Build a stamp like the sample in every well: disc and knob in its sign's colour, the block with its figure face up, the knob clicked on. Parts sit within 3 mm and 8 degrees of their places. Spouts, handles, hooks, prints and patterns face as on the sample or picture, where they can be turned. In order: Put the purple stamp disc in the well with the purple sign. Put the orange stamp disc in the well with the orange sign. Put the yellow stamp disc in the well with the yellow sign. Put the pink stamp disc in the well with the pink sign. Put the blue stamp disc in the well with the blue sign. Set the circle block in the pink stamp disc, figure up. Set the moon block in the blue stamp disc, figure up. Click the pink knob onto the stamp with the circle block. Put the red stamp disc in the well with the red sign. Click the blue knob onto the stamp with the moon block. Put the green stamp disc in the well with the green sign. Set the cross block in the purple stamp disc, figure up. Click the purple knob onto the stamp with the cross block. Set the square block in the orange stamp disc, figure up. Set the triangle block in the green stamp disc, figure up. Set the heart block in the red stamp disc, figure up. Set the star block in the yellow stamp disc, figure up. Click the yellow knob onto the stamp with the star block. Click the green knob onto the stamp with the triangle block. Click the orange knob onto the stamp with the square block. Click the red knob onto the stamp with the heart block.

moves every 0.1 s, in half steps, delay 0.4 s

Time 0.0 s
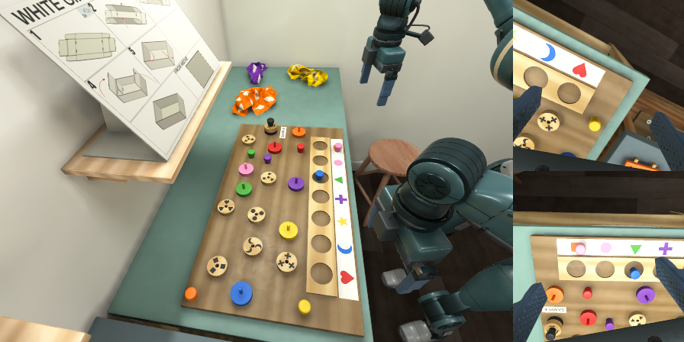C547 R573595409500600500508500400110e628522457 L551611299501600499508499400110e603567247

hold
B505499496
B516498485
B532496471
B545493459
B554491452
B557490449
B554491451
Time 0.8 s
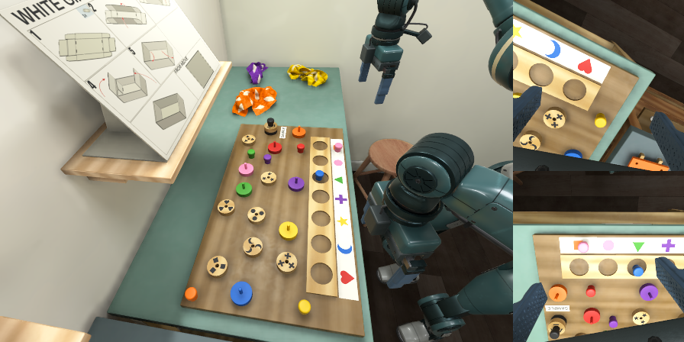C547 R572594412500600500506500400110e628522458 L546611302500600499505499400110e599567248

B545492458
B533495470
B517498484
hold
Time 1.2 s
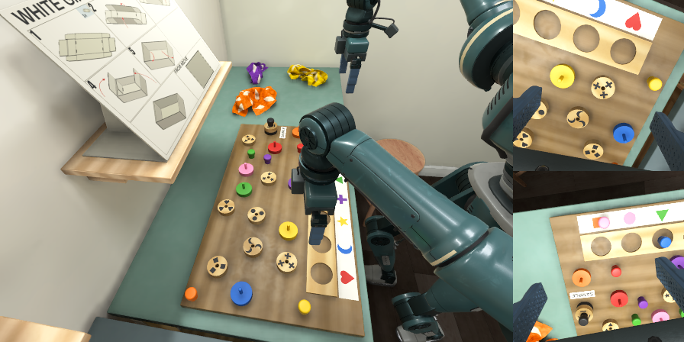C547 R558595429500600500491500400110e621523466 L518612324501600499491499400110e565567262

hold
hold
hold
hold
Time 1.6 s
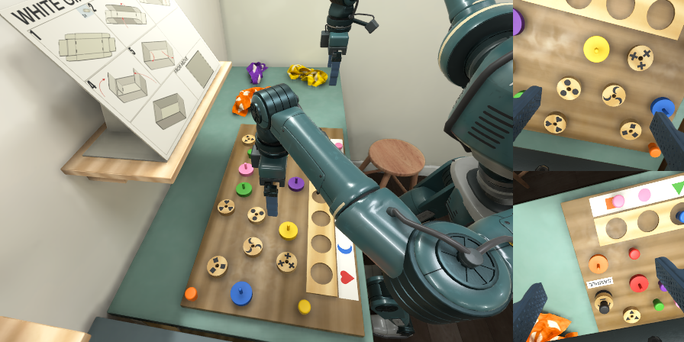C547 R552595439501600500484500401110e618523472 L504612338501600499483499401110e542567274

hold
hold
R500500502
R500500508500502500500
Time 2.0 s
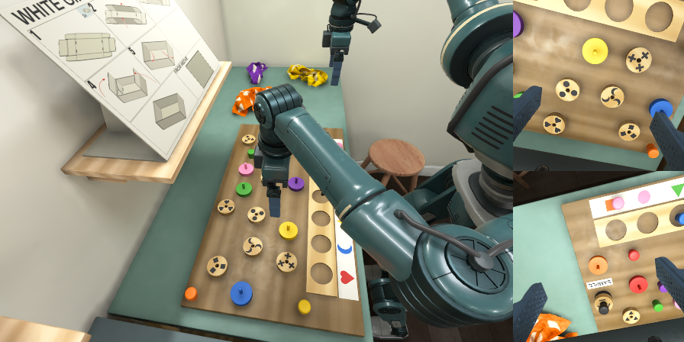C547 R553595438500600500484500401110e618523472 L505612337500600499484499401110e543567273

R502496518500506502500
R501494530500508504500
R503494540500512506500e530506511
R505492552500516506500e536508513
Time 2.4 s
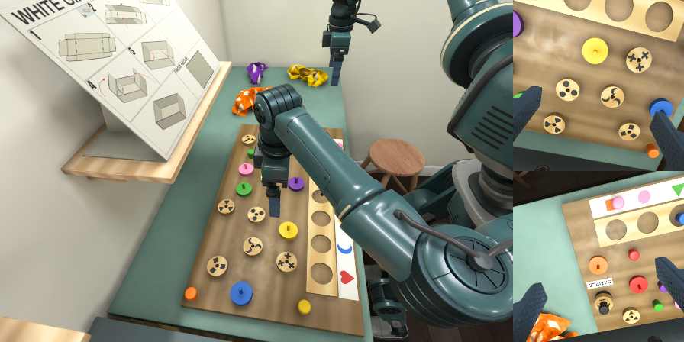C547 R553595439500600500484500401110e618523472 L505611337500600499484499401110e543567274

R509492560500518506500e542514517
R513496566500518506500e548522519
R517502572498520508500e552530521
R521506574496522508500e554538523
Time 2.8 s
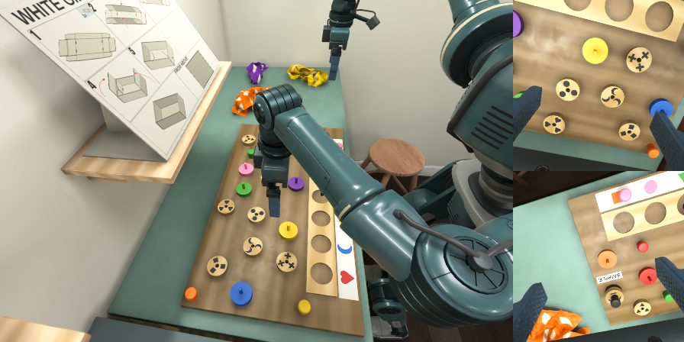C547 R554594446497600500477499403110e622524474 L505611337500600499484499401110e543567274

R523512570494522506500e552544523
R525522566492522504500e546552523
R525532560490520504500
R521542552488518504500
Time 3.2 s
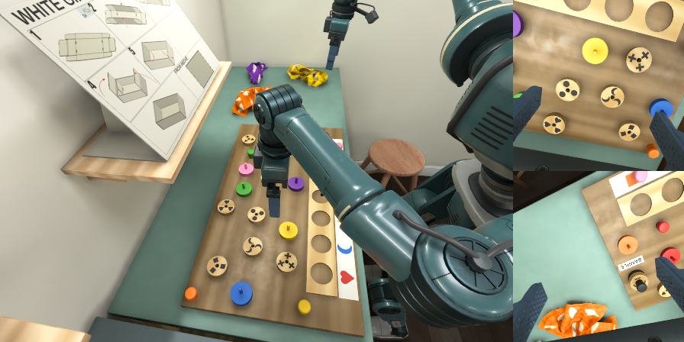C547 R557593460492600499463496407110e632529478 L505612337500600499484499401110e543567274

R517552538488516502500e526574520
R510558524488512500500e514578518
R500564510486506500500e502582516
R490566498486502498500e488582514
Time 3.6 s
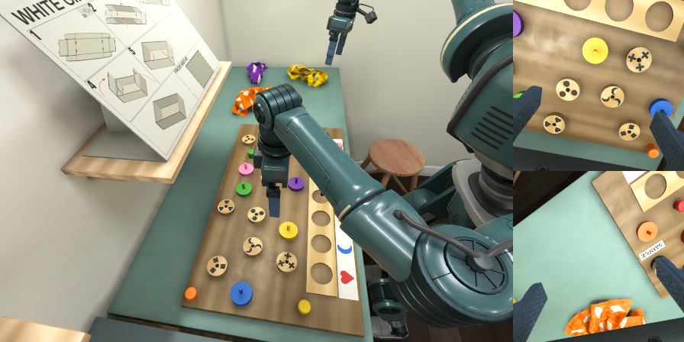C547 R562599474488599493450488415110e643540483 L505611337500600499484499401110e543567274

R480566484488496498500e474578510
R473564471490492498500e464574507
R465558461494490496500e452572503
R457550453496486496500e440558499
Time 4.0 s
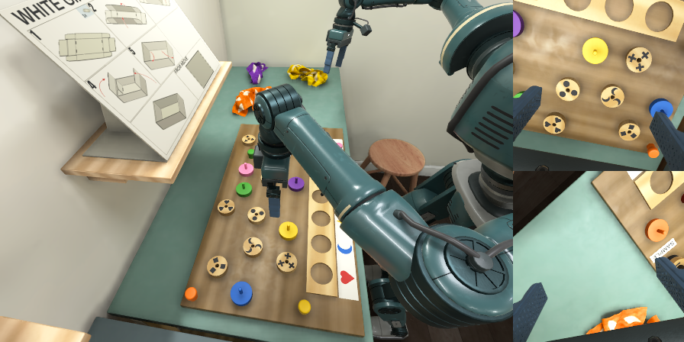C547 R563612478487598484444479420110e646557487 L505611337500600499484499401110e543567273

R453542447500482496500e434542497
R451532447502480496500e430532493
R451524449506480498500e432522491
R453518449510478498500e428514487
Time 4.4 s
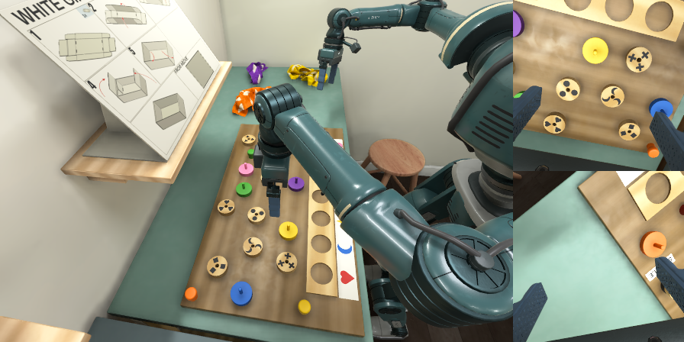C547 R557625472491597477448475418110e639573488 L505611337500600499484499401110e543566273

R455510453512478498500e430508485
R457504457512480498500e436498485
R461500463514482500500e442490485
R465496471516484500500e448486485
